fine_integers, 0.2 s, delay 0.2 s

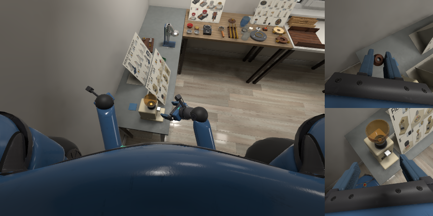R 380 -33 342, 43 56 -70, 78 -63 -2, 94. L 441 363 344, 47 44 -76, 69 -72 0, 26. Base. Camera 91 3 988, 42 0 -91, 1 -100 0
38043,-3308,34221,-23657,-11130,-9700,9400,44064,36345,34404,-25370,-10169,-9301,2609,0,0,0

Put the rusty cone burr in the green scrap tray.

38043,-3493,34212,-23641,-11116,-9706,9400,44063,36177,34487,-25350,-10156,-9309,2137,419,-9605,777
